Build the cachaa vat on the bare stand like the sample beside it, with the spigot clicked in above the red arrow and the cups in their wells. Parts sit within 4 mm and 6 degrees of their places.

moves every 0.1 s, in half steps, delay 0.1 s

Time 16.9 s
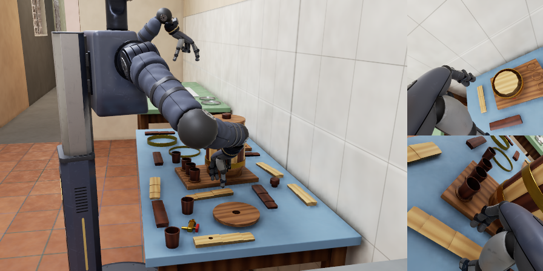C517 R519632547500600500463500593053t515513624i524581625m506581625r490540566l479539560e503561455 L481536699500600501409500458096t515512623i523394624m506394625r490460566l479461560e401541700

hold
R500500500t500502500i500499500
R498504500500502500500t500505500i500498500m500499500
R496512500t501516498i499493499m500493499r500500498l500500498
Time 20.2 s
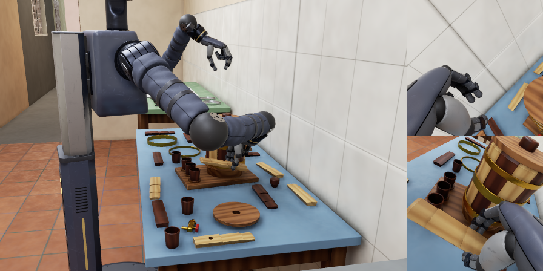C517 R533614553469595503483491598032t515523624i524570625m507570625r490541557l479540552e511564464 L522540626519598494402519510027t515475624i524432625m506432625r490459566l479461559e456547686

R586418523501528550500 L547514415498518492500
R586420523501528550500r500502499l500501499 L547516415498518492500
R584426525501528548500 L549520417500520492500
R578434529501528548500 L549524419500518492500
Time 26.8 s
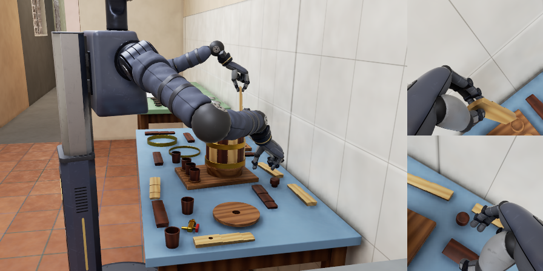C517 R559620554482595527593508535054t515512624i524581625m507581625r490540566l478539560e511558460 L547570687507600496400506493005t515463624i524444625m506444626r490457556l478459551e446553690

R491542489479518483500e497530514 L499528618502484508500
R496538492485514487500 L499532608502484508500
R498532494489510491500 L500534594502486508500
R500522496 L500532572502488506500
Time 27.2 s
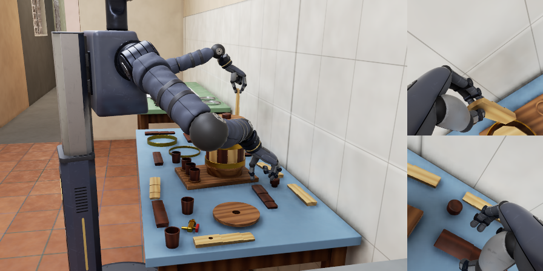C517 R558629551495599516597501523054t515512624i524581625m507581625r490540566l478539560e510564462 L547577711501600497402500481005t515463624i524444625m506444626r490457556l478459551e448549690

R500514498 L501530550502492504500
L500522526
R500502498 L500512508502498500500
R500500498 L500506500
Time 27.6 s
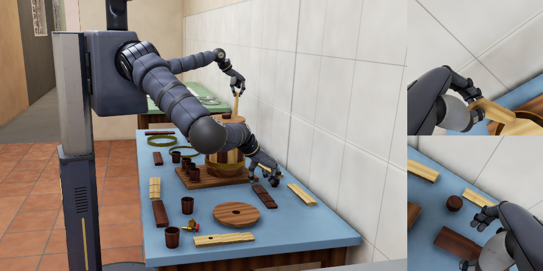C517 R558632551497599515598500521054t515512624i524581625m507581625r490540566l478539560e509566463 L546582721498600498403498477005t515463624i524444625m506444626r490457556l478459551e451548689

hold
hold
hold
R500506500t500503500i500499500m500499500 L500502500502498496500
R500514502t501510499i500495500m500495499r500500499l500501498 L500506498504496494500
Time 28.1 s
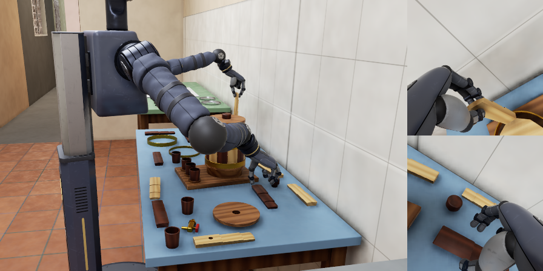C517 R558632551497599515598500521054t515512624i524581625m507581625r490540566l478539560e509566463 L547583721498600498403498476005t515463624i524444625m506444626r490457556l478459551e451549689

R498522502t500504500i500498500m500498500r499500500l501500500 L498510498504496494500
R498528500t501510499i500494500m500494499r500500498l501500499 L496510498504498494500
R500532500t500497500i500499500m500500501r500500501l500500501 L494508498e482504507
R500530500 L492504496
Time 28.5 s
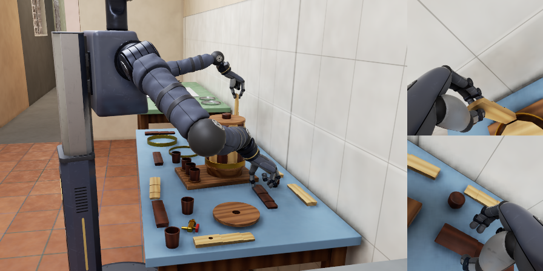C517 R558636551497599515598500521043t515519624i524578625m507578625r490540565l479539559e509568464 L546585720503600501403503474005t515463624i524444625m506444626r490457556l478459551e447552690

R498524500t499495501i500502500 L492502498
R498516500 L494508498
L498512500
R500502500 L502518500t503479492i497513495
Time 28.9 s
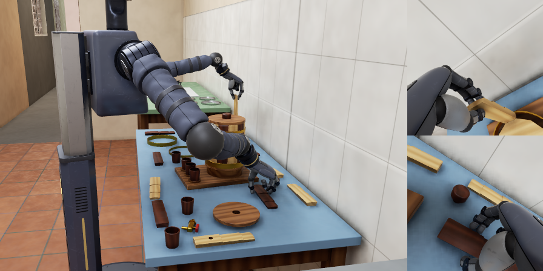C517 R558641551497599515598500521047t515516624i524577625m507578626r490540566l478539560e508571466 L545586720503600501403504474005t515463624i524444625m506444626r490457556l478459551e445552691

L504520500
Rm500500499 L504520500
L502514502
L500508500
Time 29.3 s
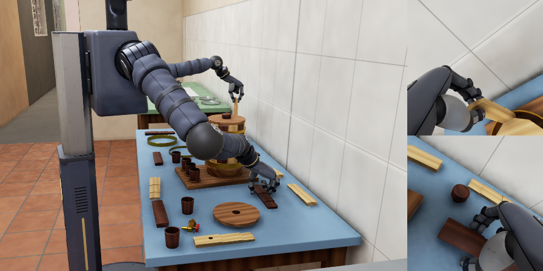C517 R558641551497599515598500521047t515516624i524578625m507578625r490540566l478539560e508571466 L546590720503600501403503474005t515464624i524444626m506444626r490457556l478459551e446554690

L500502500
hold
Rm500500501 L500502500
hold
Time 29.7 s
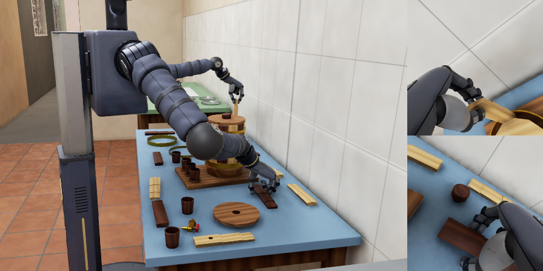C517 R558641551497599515598500521047t515516625i524578625m507578626r490540566l478539560e508571466 L546591720503600501403504474005t515464624i524444626m506444626r490457556l478459551e446554690

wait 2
Rt500505500i500495500m500495500 Lt502489497i498506498m500506498
Lt499500500i500501500m500501500
Rt500505500i500495500m500494500 Lt500501500i500499500m500499500
Rt500505500i500495500m500494500 Lt500502500i500497500m500497500
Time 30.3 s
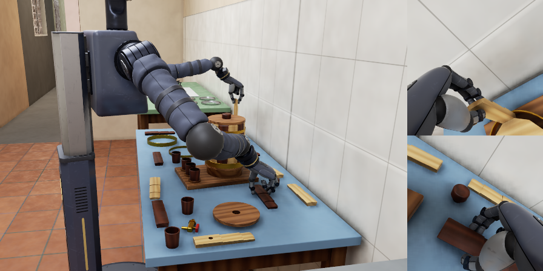C517 R558641551497599515598500521038t515520625i524573625m507574626r490540566l478539560e508571466 L546591720503600501403504474007t515465625i524443626m506443626r490457556l478459551e446554690

Rt500501500m500494500 Lt500503500i500496500m500496500
Ri500499500m500499500 Lt500507499i500492499m500492499r500501502l500501502
Rt501510498i500497499m499497498r500500499l501500499 Lt500508499i500491499m500491499r500503503l500501504
Rt502519495i499494498m499494497r500500497l501500497 Li500493500r500502506l500501503
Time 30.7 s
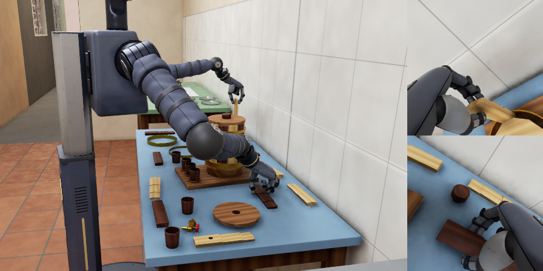C517 R558641551497599515598500521036t515520625i524571625m507571626r490540566l478539560e508571466 L546592720503600501403503474018t515470624i524437625m506437625r490458557l478459552e446554690

Rt502523494i499491498m499490497 Lm500497500r500501504l501502503
Ri499490498m500490497r500500497l501500497 Ll501502503
Ri499489498m500489497r500500497l501500497 Lr500500502
Lr500500502
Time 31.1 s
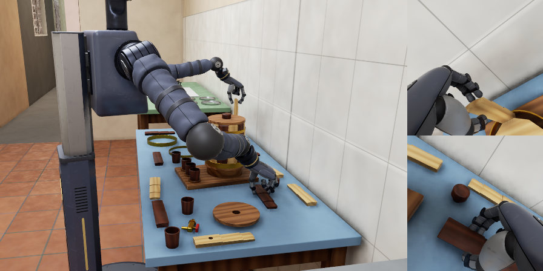C517 R558642551497599515598500521033t515523624i524571625m506571625r490540563l479539556e508571466 L546591720503600501403503474028t514475624i524432625m507432625r490460562l479461557e446554690

Rt501520495r500500497l500500498 Lr500500502l500500502
Rl500500498 Lr500500502
Rr500501497l500500498 Lr500500502
Lr500500502l500499501
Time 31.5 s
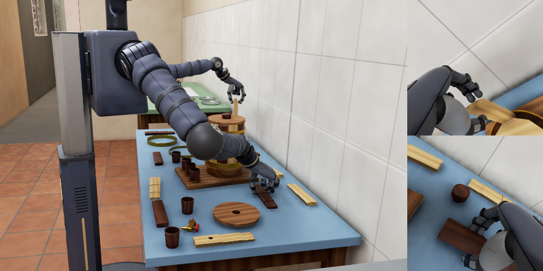C517 R558642551497599515598500521033t515523624i524571625m506570625r490540559l479539553e508571466 L546591720503600501403503474028t514475624i524432625m507432625r490460565l478462559e446554690

R500498500r500501498l500501498
R500494500 Lt501499501
R500484500 L500496500
R500474500r499501499l500501499 L500490500
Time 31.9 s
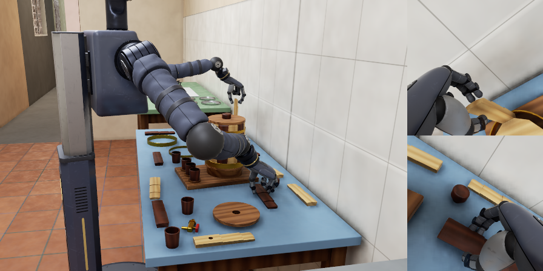C517 R558641551497599515598500521033t515523624i524571625m506570625r490541557l479540551e508571466 L546591720503600501403503474028t515475624i524432625m507432625r490460566l478461560e446554690

R500458502498498498500 L500480500
R503440510496494494500 L498472500
R503422522491490487500r500502499l500501500 L498464496
R504410536487484479500e527488516 L497456490
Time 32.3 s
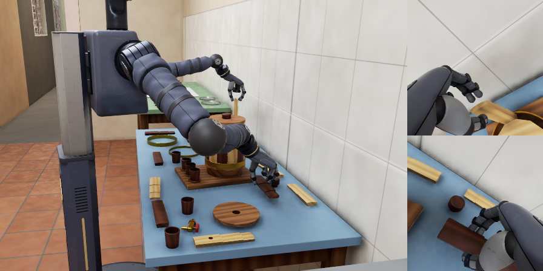C517 R559631552499599512597498524033t515523624i524571625m506570625r490542556l478541551e509568464 L546587720503600501403503474027t515474625i524432625m507432625r490460566l478461560e446553690

R507402550480478473500e536494532 L495448480498500498500
R508398562476472467500e543500547 L492442468
R508398570474470464500e546504559 L490438461498500498500
R509398574474470464500e548502567 L487436455498500498500
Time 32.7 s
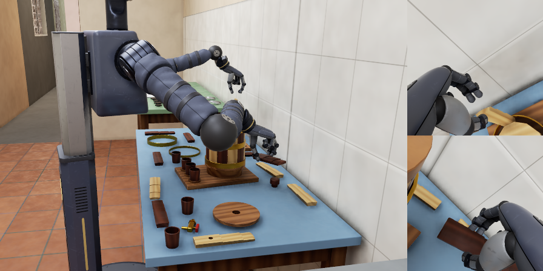C517 R561609563520598499589482542033t515523624i524571625m506570625r490543556l478542551e516566471 L544575715504600500404504474027t515474625i524432625m507432625r490460566l478461560e444550692

R507402580476470463500e549500575 L487436449498500496500
R505408584476468461500e549492581 L487438447498500496500
R503416590474468462500 L487440445496502498500
R504422594474470464500 L487440445496502498500
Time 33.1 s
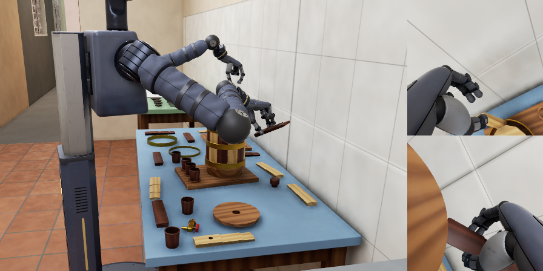C517 R563588580548587490569470565033t515523624i524571625m506570625r490543556l478542551e526566486 L542562704507600499404507474027t515474625i524432625m507432625r490460566l478461560e442547694

R500430600476470463500 L484442443498500496500
R494438605476468461500 L484444441498500496500
R489452609476468461500e526472593 L484448437
R485464613476470463500e520470593 L484452435496500498500e506480502
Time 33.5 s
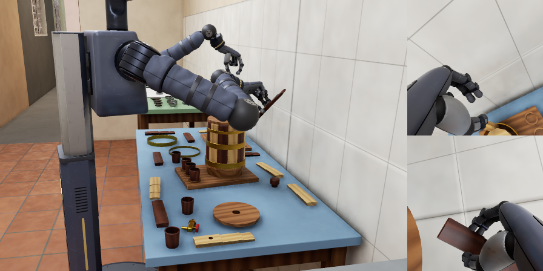C517 R564573602573568488543468584033t515523624i524571625m506570625r490543556l478542551e534563507 L539550691510599497404509474027t515474625i524432625m507432625r490460566l478461560e441544694

R479476615476470463500e510476594 L486454433496500496500
R469488616474468462500e502482590 L486458431
R459500615474468462500e495484588 L486466431498502498500
R453510611476468463500e489488585 L488476435498502498500
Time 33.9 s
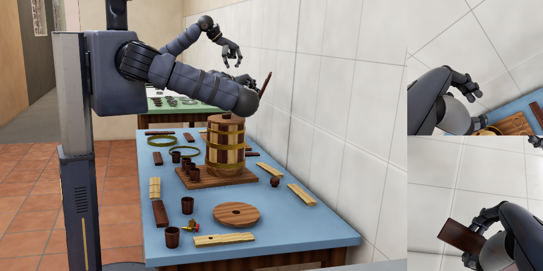C517 R559568627590543496515478596033t515523624i524571625m506570625r490543556l478542551e537557527 L536540677512599496404510474027t515474625i524432625m507432625r490460566l478461560e443541694

R444520608476468463500e483490581 L491486446498500498500
R438526602476468463500e479492577 L496498460498500498500
R436528592476470467500e476494570 L499506476
R439528576480474471500e476496560 L499510488
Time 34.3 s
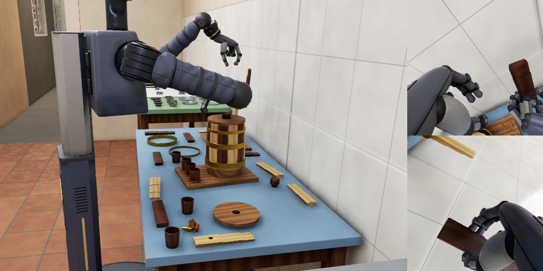C517 R547571650598517512489496599033t515523624i524571625m506570625r490543556l478542551e533554545 L534538666514599494404512474027t515474625i524432625m507432625r490460566l478461560e446540693

R449522557485480477500 L500508496
R466516536489486485500
R481508519494492492500
R492504506498496498500
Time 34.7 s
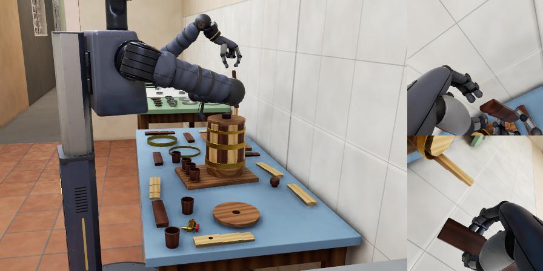C517 R537574662597503523477509597033t515523624i524571625m506570625r490543556l478542551e529554556 L534540665513599494404511474027t515474625i524432625m507432625r490460566l478461560e446541693

hold
hold
hold
L500504500t500494500i500505500m500505500
L502512500500502500500
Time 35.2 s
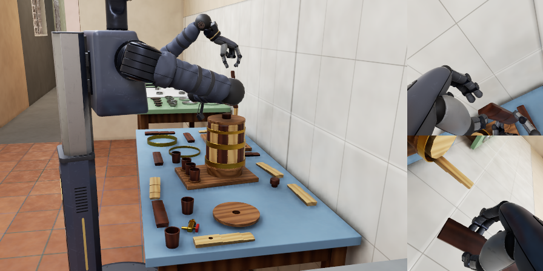C517 R537575662597503524476510596033t515523624i524571625m506570625r490543556l478542551e528554556 L534540665513599494404511474027t515474625i524432625m507432625r490460566l478461560e446541693

L502522498t500494500i500506500m500505500
L504530498498502498500t500495500i500506500m500505500
L504534498498502498500t500495500i500506500m500505500
L504534500500502500500t500495500i500506500m500505500
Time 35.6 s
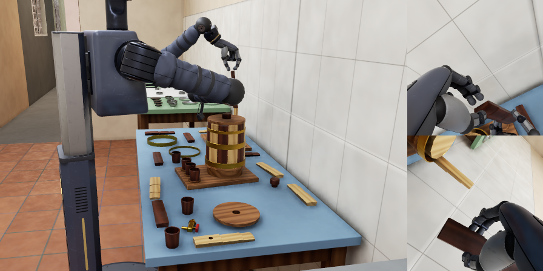C517 R537575662597503524475510596033t515523624i524571625m506570625r490543556l478542551e528554556 L535544665514599493404512475014t515467625i524439626m507438625r490460566l478461560e445544693

L502526500t500494500i500506500m500505500
L502518498t500495498i499503499m500502499
Lt501486495i498506497m499504497r500500498l501500498
Lt502479491i497509496m499507496r500500497
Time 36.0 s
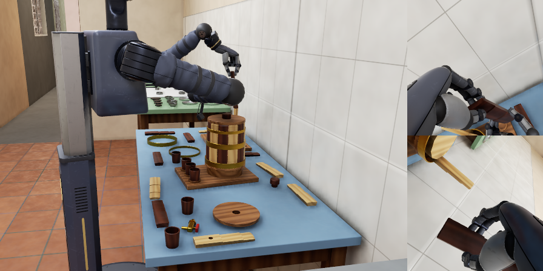C517 R537575662597504524476510596033t515523624i524571625m506570625r490543556l478542551e528554556 L536549665514599493404512476007t515465626i525443626m507442626r490460566l478461560e443546693

Lt503478491i498511496m499509496r500500497l501500497
Lm500510496r500500497
Li498512496r500500497l501500497
Rt500520495 Lr500500497
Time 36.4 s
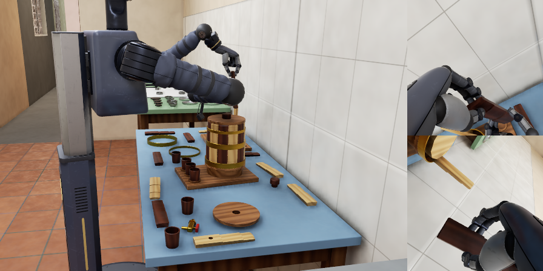C517 R537575662597504524476510596033t515523624i524571625m506570625r490543556l478542551e528554556 L536550665514599493404512476005t515463624i524442626m507442625r490460562l479461556e443547693

Rt499515496i499492498m500492497 Lr500500497l500500498
Rt500505499i500497499m500497499 Li497512495r500500497l500500498
Rt500499500i500501500m500501500
Rt500498500i500503500m500502500 Lr500499498l500499498
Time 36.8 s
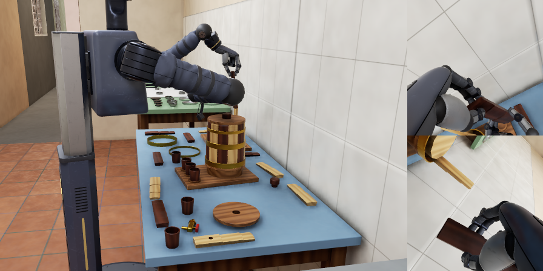C517 R537575662597503524476510596034t515522624i524571625m507571625r490543556l478542551e528554556 L536550665514599493404512476005t515463624i523443626m507442625r491460559l479461553e443547693

Rt500497500i500504500m500504500
Rt500496500i500505500m500505500
Rt500492500i500507500m500509500r500498504l501498504 Lr499499499l500499499
Rr500499503l500499503
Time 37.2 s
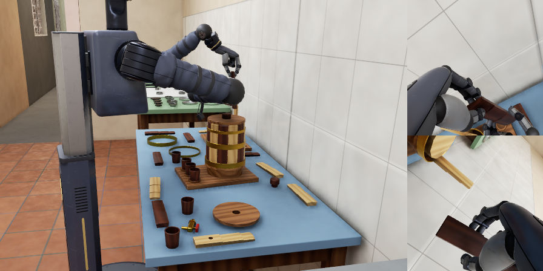C517 R537575662597503524475509596042t515518624i524576625m507575625r490543556l478542551e528554556 L536550665514599493404512476005t515463624i523443626m507442625r491459557l479460552e443547693

Ri500504500r500498507l501498506
Rr500499504l500499503 Lr500498499l500499499
Rr500500504l500500503
R498500498r500500502l500500502
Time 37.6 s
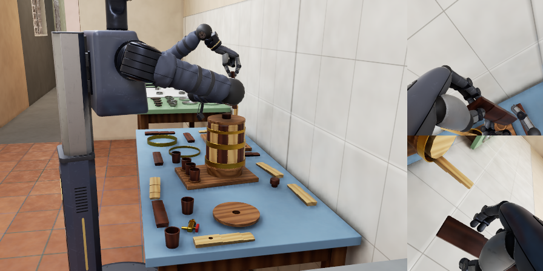C517 R537575662597503524475509596053t515513624i524581625m507581625r490541563l478540557e528554556 L536550665514599493404512476005t515463624i523443626m507442625r490458556l478458551e443547693

R494498498r500500502
R486498497
R473500492498500500500r500500501l501500501
R457500479492500502500r500499501
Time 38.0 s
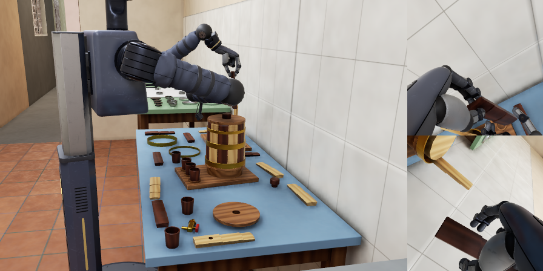C517 R535575662597504524476510596054t515513624i524581625m507581625r490541565l478540558e528554556 L536550665514599493404512476005t515463624i523443626m507442625r490457556l478458550e443547693

R442502465484498507500e504494498 L498500502
R429504450475498512500e506488498 L496502508500502500500
R422508437467496516500r500500501e508486496 L491508517500506500500
R421512425459494521500e510486493 L486514533502510502500
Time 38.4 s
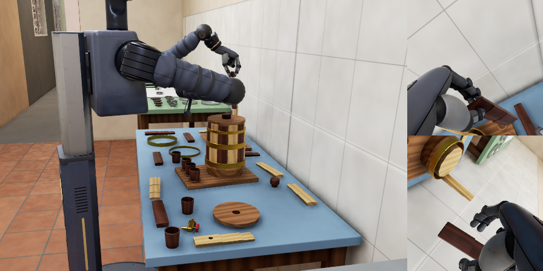C517 R521576653596513525473522594054t515513624i524581625m507581625r490540566l479540559e529553556 L535550666513599493403511477005t515463624i523443626m507442625r490457556l478458550e443547693

R425516418453490523500 L481518547502512502500
R433520416451488525500 L476522560502514504500
R441522413451484525500 L472526566502516504500
R449526413454482527500 L472524570504518504500
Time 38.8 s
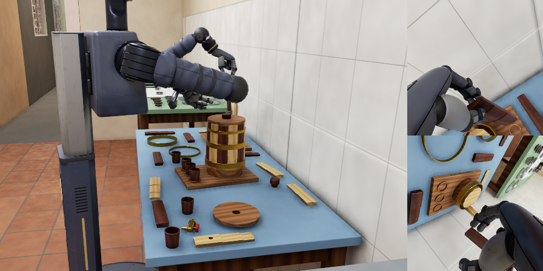C517 R506581636590537525460546579054t515513624i524581625m507581625r490540566l479540559e531551553 L531555677510599494401509487005t515463624i523443626m507442625r490457556l478458550e435548696

R455532413456478529500 L470524570504518504500
R457536412460476533500 L472524570502518504500
R461540412462474532500 L472528570502518504500
R461544412464472534500 L472528568504518504500
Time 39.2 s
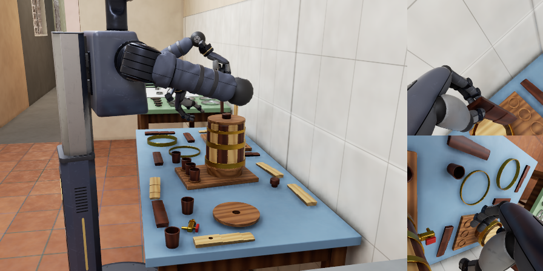C517 R496589617575561524437556554054t515513624i524581625m507581625r490540566l479540559e534552545 L524560692507600494400507500005t515463624i523443626m507442625r490457556l478458550e426548698

R461548412468470536500 L472530568504518504500
R458554410472470538500 L472534566504518504500
R456560410474470538500 L472538564504518504500
R450562411478472537500 L474542562504518504500
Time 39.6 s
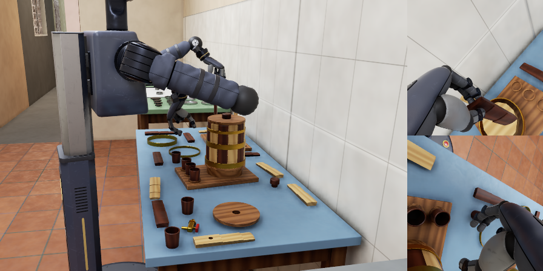C517 R486600598551583522415546525054t515513624i524581625m507581625r490540566l479540559e537556530 L518568707503600497401504514005t515463624i523443626m507442625r490457556l478458550e421549699

R447564413482472537500 L477544557502516504500
R445566415484474537500 L481544547502514504500
R445566419488476537500 L484542537502512502500e500500500
R443566425492478535500 L489536525502508502500
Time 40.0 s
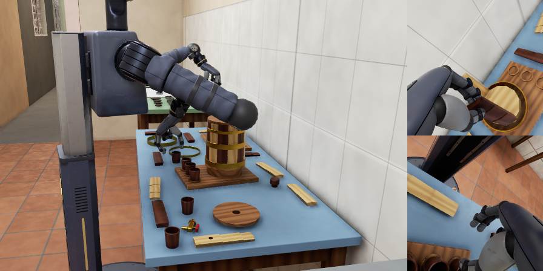C517 R474614579523596518403523501054t515513624i524581625m507581625r490540566l479540559e534564513 L513577718501600498403501525005t515463624i523443626m507442625r490457556l478458550e421550698

R446564431494482528500 L493526514502504500500
R455558447495486522500 L496518504502502500500
R466548462497490516500 L498508502
R481534477497494510500 L500504502
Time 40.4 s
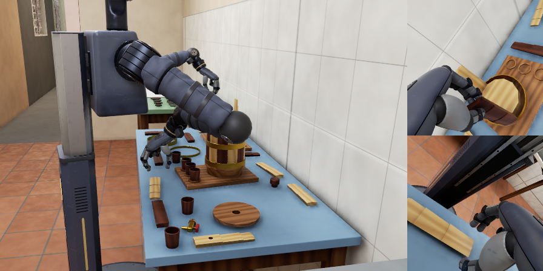C517 R462628566502599516401503488054t515513624i524581625m507581625r490540566l479540559e529570500 L512582721500600499404501528005t515463624i523443626m507442625r490457556l478458550e420551698

R491520491
R498510498 Li499511496m498510495
hold
hold
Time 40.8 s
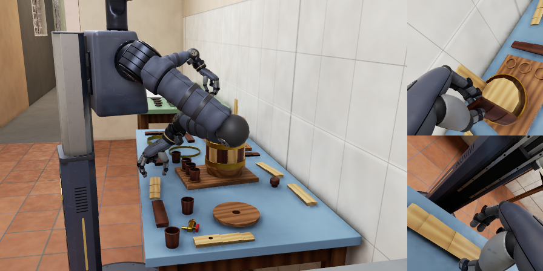C517 R460632564498599514401500487054t515513624i524581625m507581625r490540566l479540559e527573498 L512583721500600499404500528005t515463624i524443626m506442625r490457556l478458550e420551698

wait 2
R500506500t500503500i500497500m499496500 L500502500
R500514500500498502500t500506500m499497500r500500499 L502506500500502498500
R500522500t500503500m500497500r500500499 L504510498
R500528500t500507499i499497500m500497499 L504510498500500498500
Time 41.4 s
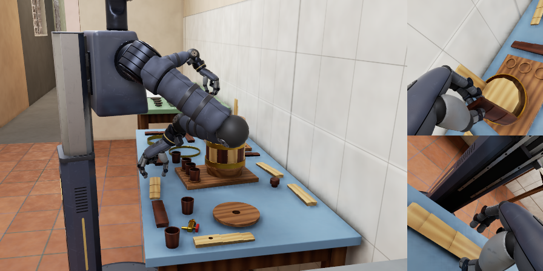C517 R460633564498599515401500486049t515515624i524579625m506579625r490540566l479540559e527573498 L512583721501600499404501529005t515463624i525443626m505443625r490457556l478458550e420551698

R500532498t500499500i500499500m500499500r500500501 L506508498500500498500
R500530498 L508504498
R500524500 L508504498
R500516500502500500500 L506506498m500509496
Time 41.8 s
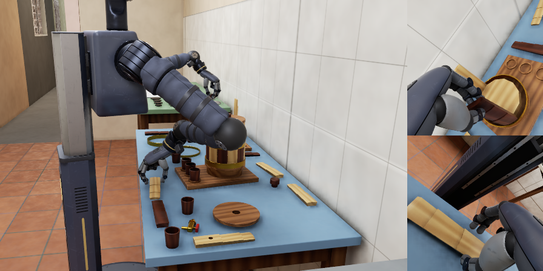C517 R460640564497599514401499486046t515517624i524577625m506577625r490540566l479540559e525576498 L514585721502600499404502529005t515463624i525443626m505443625r490457556l478458550e421552697

R500508500 L502512498
L496516500
L494518500
L496518500
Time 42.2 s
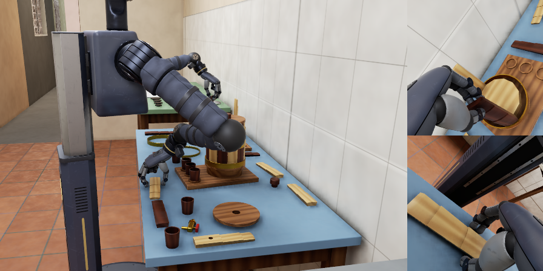C517 R460642564497599515401499486046t515516624i524577625m506577625r490540567l479540559e524576498 L514588721502600499404502529005t515463624i525443626m506442625r490457556l478458550e421553697

L498514500
L500510500
hold
hold
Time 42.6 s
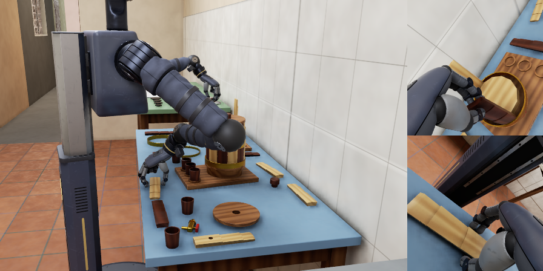C517 R460642564497599515401500486046t515516624i524577625m506577625r490540567l479540559e524576498 L513591721502600499404502529005t515463624i525443626m506442625r490457556l478458550e420554697

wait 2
Rt500504500i500496500m500496500 Lt502484495i498509497m500507497
Rm500495500 Lt501495498i499503499m500502499
Rt500504500i500496500m500495500 Lt500501500i500499500m500499500
Rt500504500i500496500m500495500 Lt500502500i500498500m500498500
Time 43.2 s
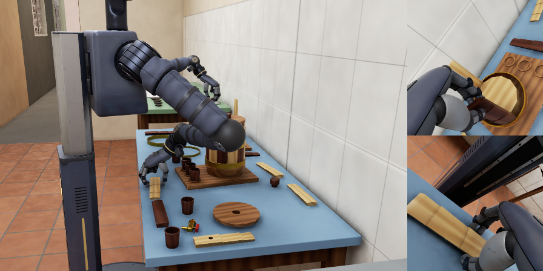C517 R460642564497599515401500486040t515519624i524574625m506573625r490540567l479540559e524576498 L513591721502600499404502529007t515464625i525442626m506442625r490457556l478458550e420554697

Ri500496500m500495500 Lt500503500i500497500m500497500
Rt499499500i500496500m501500500 Lt500504500i500496500m500496500
Ri500496500m500501500 Lt500508500i500491500m500492500r500502504l500502504
Rt500504500i500499500m500497499r500500499 Li499493500r500501504l500501503
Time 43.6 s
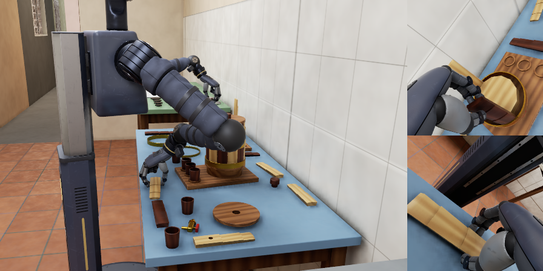C517 R460642564497599515401499486037t515519624i524571625m507571626r490540567l479540559e524576498 L513591721502600499404502529015t515468625i525438626m506438625r490457556l478458551e420554697

Rt501513498i499497499m500493498r500500497l500500499 Lr500502507l501502505
Rt502521495i499493498m500490497l500500497 Ll500501502
Rt502522495i499491498m499489497r500500497 Lr500500503l500500502
Rt502521495i499490498m499488496r500500497l501500498 Lr500500502l500500502
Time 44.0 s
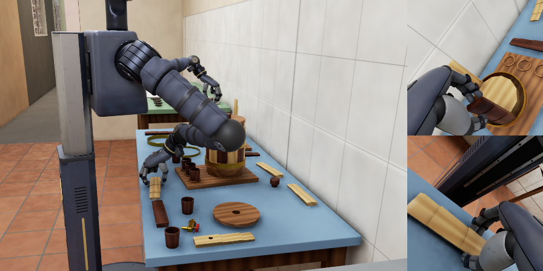C517 R460642564497599515401500486033t516522624i524570625m507570625r490540564l479540557e524576498 L513591721502600499404502529026t515474625i524432626m506432625r490460563l478460555e420554697

Rr500500497l501501498 Lr500500502
Rr500500497l501501498
Rt501521495r500500497l500500498 Lr500500502l500500502
Rl500500498 L500498500r500500501
Rr500501497l500500498 L500494500l501500501
